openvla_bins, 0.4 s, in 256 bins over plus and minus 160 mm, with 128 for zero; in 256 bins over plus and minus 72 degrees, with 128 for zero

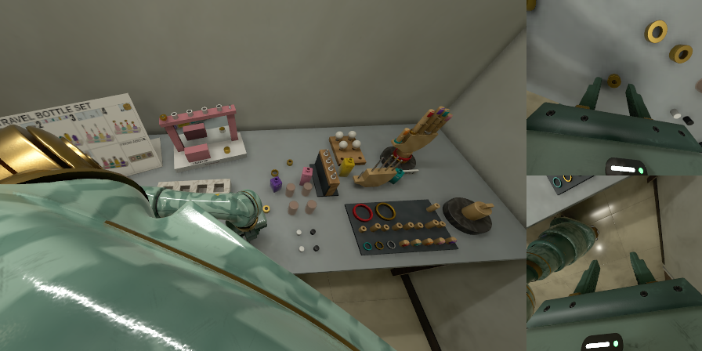R 479 258 298, 0 56 83, 100 6 -4, 54. L -48 195 625, 0 57 82, 93 -31 21, 44. Base. Head 35 56. Camera 664, 0 -56 -83

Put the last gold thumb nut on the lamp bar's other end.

128 128 128 128 128 128 126 127 135 141 128 128 127 103 128 128 128 128 128
